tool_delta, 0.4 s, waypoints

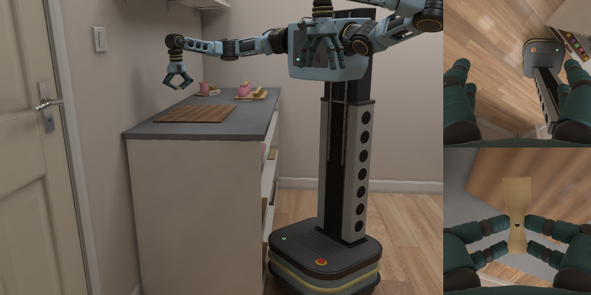R -206 214 1736, 0 100 1, 92 -1 39, 11, tips 19 -13 108, 19 14 108, -19 18 108, -19 -17 108. L 296 78 1163, 0 100 1, -52 0 86, 112, tips 19 66 131, 19 -66 131, -19 -66 131, -19 66 131. Base. Camera 1171, -1 27 96, 100 4 0

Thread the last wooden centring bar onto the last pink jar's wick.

R504502500500499500496t500501499i500497498m500496498r500504498 L497504498500500500500 B459464413
